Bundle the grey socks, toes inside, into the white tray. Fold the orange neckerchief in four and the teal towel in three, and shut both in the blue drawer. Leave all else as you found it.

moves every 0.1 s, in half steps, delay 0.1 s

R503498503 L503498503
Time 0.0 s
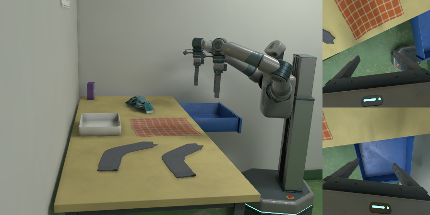C515 R561610839500600500510500599128e607558910 L577603719500600500510500600128e654564697

R503496503 L501496502
R501490502e498496494 L501490502e496492501
R503480500e498486494 L501480502e496482501
R503470500e498474494 L504468502e497472500
R504460502e499464496 L504460502e497462500
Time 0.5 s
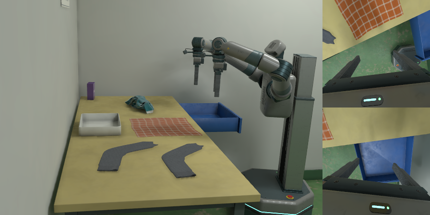C515 R561608839500600500510500599128e607555909 L577601719500600501510499600128e654562697

R503452503e499456496 L504450502e498452501
R503442503e499450496 L503440503e495444504
R503432503e499444493 L503432503e494438505
R503428503e501442492 L503428503e494438505
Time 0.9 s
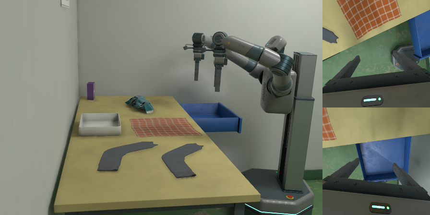C515 R561599839500600500510500599128e607547909 L577593719500600501510499600128e654554697

R503434500e501444492 L501434502e495440504
R503440500e499446493 L503438500e495444504
R503444500e498448494 L503442500e496444501
R503442503e496446495 L503442503e496444501
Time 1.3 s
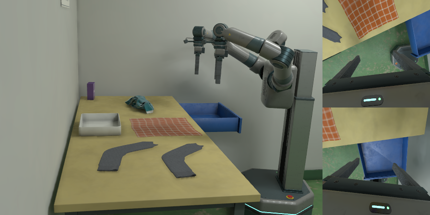C515 R561589839500600500510500599128e607538909 L577583719500600501510499600128e654544697

R503440503e497446497 L503440503e496442501
R503438503e499444496 L503438503e497440503
R504442502e498446494 L504440502e497442503
R504444502e498448494 L503442500e497444503
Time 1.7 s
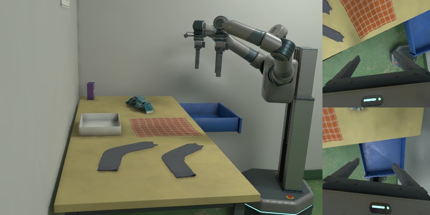C515 R561580839500600500510500599128e607528909 L577573719500600501510499600128e654535697

R504446502e498450494 L504446502e496446501
R501442502e498450494 L501442502e496446501
R501442502e498448494 L503442503e496444501
R503440503e498446494 L503438503e494442502
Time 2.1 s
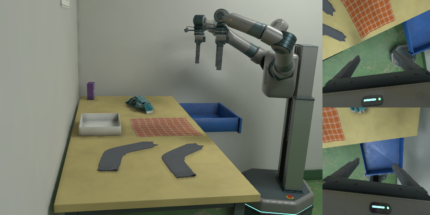C515 R561571839500600500510500599128e607520909 L577565719500600501510499600128e654526697

R504442502e498446494 L504440502e496442501
R504440502e498446494 L504438502e497442503
R504442502e498446494 L503442503e496442501
R503440503e498446494 L503442503e496442501
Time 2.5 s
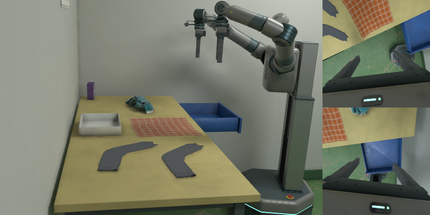C515 R561562839500600500510500599128e607511909 L577555719500600501510499600128e654517697

R503440503e498446494 L503440503e496442501
R503440503e498446494 L501440502e496442501
R504442502e498446494 L504440502e496442501
R504440502e498446494 L504438502e497440503
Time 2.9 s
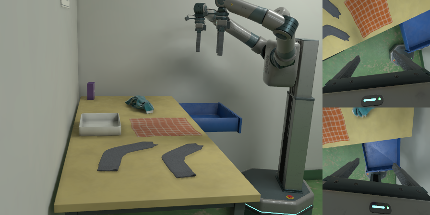C515 R561552839500600500510500599128e607501909 L577546719500600501510499600128e654508697

R503442503e498446494 L504440502e497442503
R503442503e498448494 L503440503e496442501
R503442503e498446494 L503442503e494442502
R504440502e498446494 L503440503e494442502
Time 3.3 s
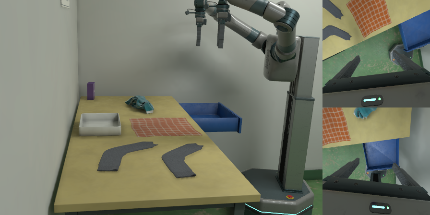C515 R561543839500600500510500599128e607492909 L577537719500600501510499600128e654499697

R504440502e498446494 L503440503e496442501
R504442502e498446494 L504442502e496444501
R503450503e496450495 L504448502e497446500
R503458503e495456497 L504458502e497454500
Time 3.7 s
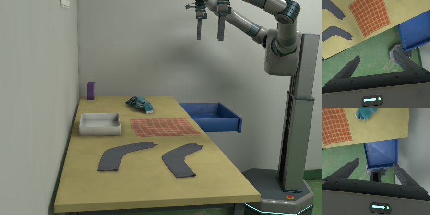C515 R561535839500600500510500599128e607483909 L577528719500600501510499600128e654490697

R503468503e496468495 L501468502e497464500
R501478502e496482495 L501478502
hold
hold
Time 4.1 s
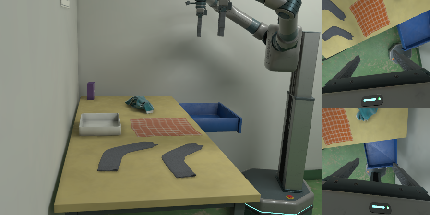C515 R561531839500600500510500599128e607478910 L577524719500600501510499600128e654485697

hold
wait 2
B501504501
B503509502
R503498500 L503498500 B506514502
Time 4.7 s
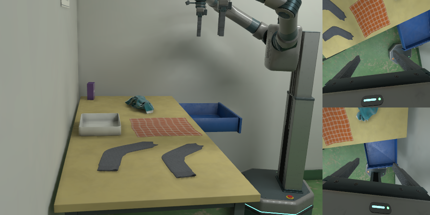C515 R561530838500600500510500599128e606478908 L577524719500600500510500600128e654485695

B507518503
B509523505
B510528506
B512532506
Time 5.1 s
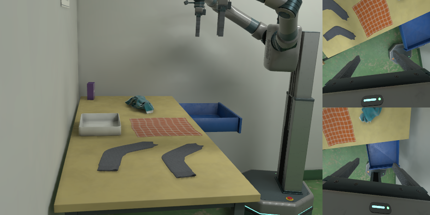C515 R557531828500600500509500600128e601478898 L574524709500600500509500600128e651485686

B514536507
B515541508
B517545509
B518548509
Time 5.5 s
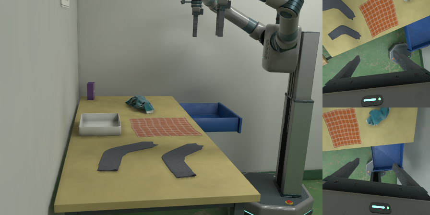C515 R550530811500600500507500600128e592478880 L570524692500600500507500600128e647485669

B519551510
B520555511
B521558512
B522560512
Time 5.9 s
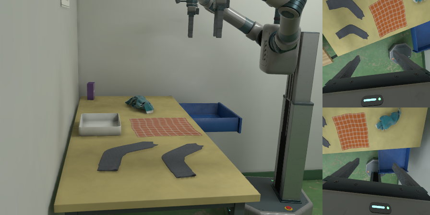C515 R541531785500600500504500600128e581478855 L565524667500600500504500600128e643485646

B523562512
B524564512
B524566513
B525568513
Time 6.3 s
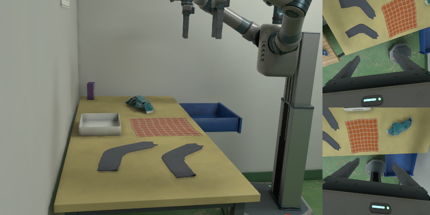C515 R531531755500600500501500600128e568478825 L559524637500600501500499600128e638485619

B525569514
B525569514
B525568514
B526568513
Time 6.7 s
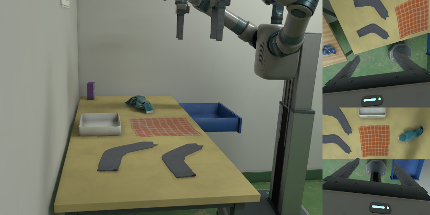C515 R522531720500600500497500600128e556478793 L554524604500600501496499600128e634485589

B525568513
B525568513
B524566513
B524564513
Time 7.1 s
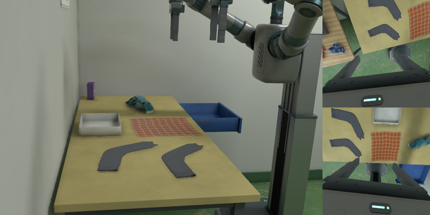C515 R514531687500600500493500600128e545478761 L550524572500600500493500600128e630485559

B523562513
B522561512
B521558511
B520555510
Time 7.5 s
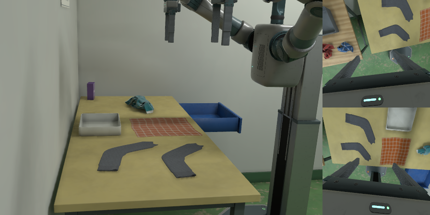C515 R508531655500600500489500599128e537478731 L548524542500600501489499599128e629485533

B519551510
B518548510
B517545509
B515541508
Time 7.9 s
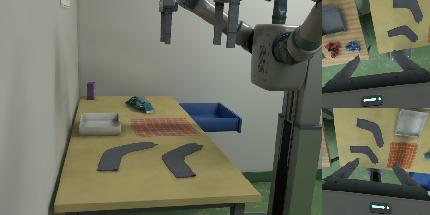C515 R504531629500600500486500599128e531478707 L548524517500600501486499599128e628485511

B514537507
B512532507
B511528506
B509523505
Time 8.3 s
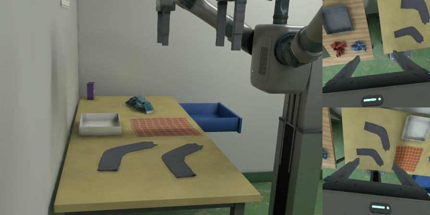C515 R501531611500600500484500599128e527478690 L547524500500600501484499599128e628485497

B507518503
B505513502
B503509502
hold
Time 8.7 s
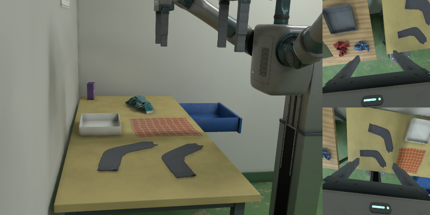C515 R500531603500600500484500599128e525478683 L547524492500600501483499599128e628485490

hold
hold
hold
hold
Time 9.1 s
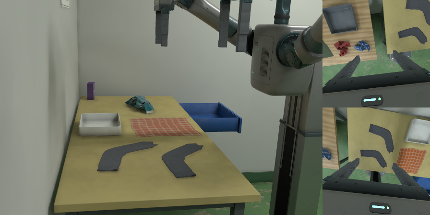C515 R500530602500600500483500599128e525478683 L548524491500600500483500599128e628485490

hold
hold
hold
hold
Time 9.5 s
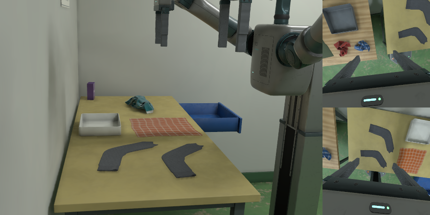C515 R500531602500600500483500599128e525478682 L547524491500600501483499599128e628485490

hold
hold
hold
hold
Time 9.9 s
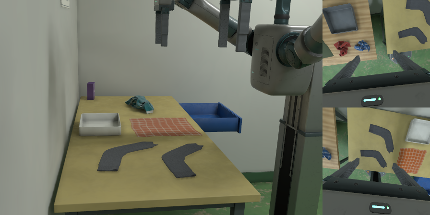C515 R500531602500600500483500599128e525478682 L547524491500600501483499599128e628485490

R502510509500504500460 L492508512500500500460e485508497
R500524516500510500460 L479522522500502500460e472518494
R497550528500520500460 L455550542500504500460e452530492
R495574538500528500500 L433572560498504501460e439524498
R494594546500534500500 L414592575498504501460
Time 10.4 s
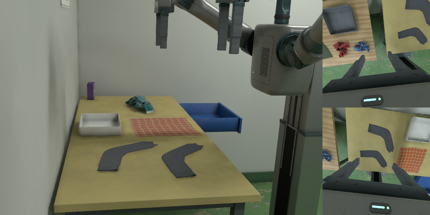C515 R500535604500600500490500599128e523480686 L543529494500600500484500599088e622488489

R493602552500538500500 L406600585498506501460e417514509
R495606553500540500460 L405604586501506502465e406518512
R495606553498540501460 L403606587501506502500
R495608551498540501480 L405606586501506502500
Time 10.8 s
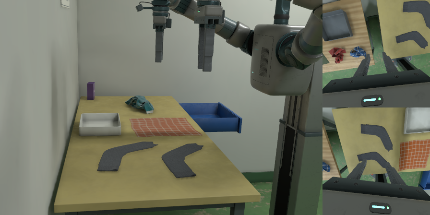C515 R498552612500600501511499599050e519486696 L528545507500600500487500599045e609490491

R495608551499540498500 L403606587500506503500e392532526
R495608551499540498500 L403606587500506503500e389536532
R493608552499540498500 L400608587501506504500e387536539
R494608549500536500500 L402608586501506504500
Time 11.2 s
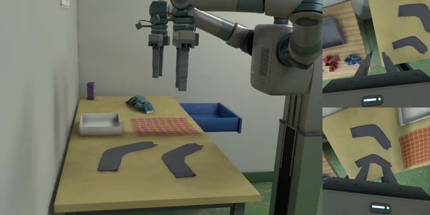C515 R497569619500600500532500595044e515494703 L513562520500600499490501600045e592494496

R495610548500534500500e484548531 L404608584500506503500
R495610548500530500500e486548530 L404608584500506503500
R495610548500530500500 L404610584
R497610547500528500500 L405612583500504503500
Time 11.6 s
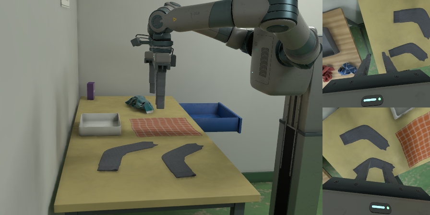C515 R496587627500600500550500587044e513501709 L497580533500600499493501600045e574500505

R496610545500528500500 L405612583500504503500e389560579
R496610545498526501500 L407614582500504503500e394564585
R494610543498528501500 L407612582500504503500e396570593
R494610543498528501500 L405614580500504503500e399580601
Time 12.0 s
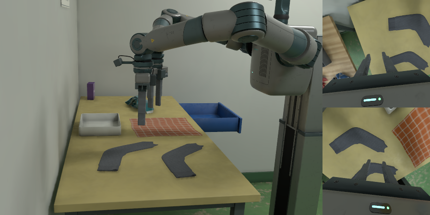C515 R494605634500600500562500578044e511510713 L482598546500600500495500600045e557509517

R496610542500528500500 L405612580500504503500
R497610541500528500500 L405614580500504503500
R496608539500526500500 L407614579500504503500
R497598534500522500500 L416614574500504503500
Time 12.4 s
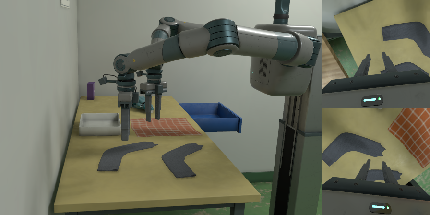C515 R493623640500600500574500567044e510521716 L467617559500600500498500600045e542524535

R497590528500516500500 L428614564498504504500
R498582523501512502500e497552497 L447610549498504504500
R500576518501510502500e498548494 L464604532
R500560513e499540493 L478582518e482582585
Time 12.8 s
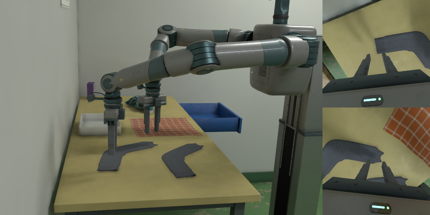C515 R492638645500600500580500560044e509529717 L455635569500600500500500600045e535541553

R502544509498506501500 L488560507500502503500
R501522504 L495532504
hold
R503502500500500500500
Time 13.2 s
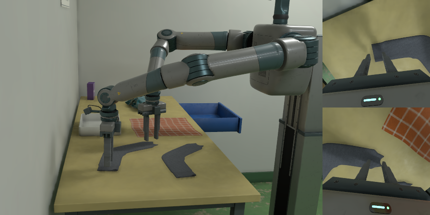C515 R492645646500600500582500557044e509533717 L453646570499600500501500600045e534548559

hold
L503496500
hold
hold
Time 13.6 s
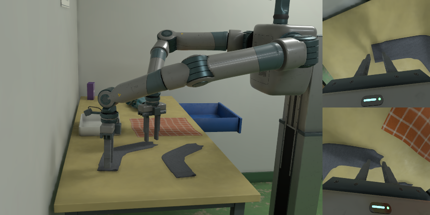C515 R492646646500600500582500557044e509533717 L453646570498600500501500600045e534548559

hold
hold
L506496501
R503496500 L508494501
L510494500
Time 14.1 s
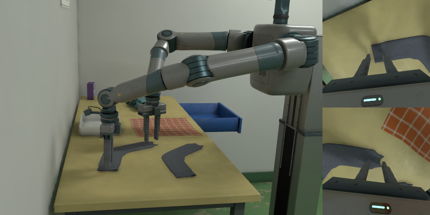C515 R492646646500600500582500558044e509533717 L453646570498600500501500600045e534548559

R504496502
hold
R503496500 L506496501
hold
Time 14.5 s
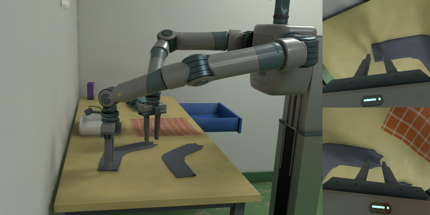C515 R493645646500600500582500558044e509533717 L453645570498600500501500600045e534547558

hold
R503500500 L503500500
R500504500 L503504500
R498510501 L503508500
R496512501500498500500 L501510502
R498514501 L501510502
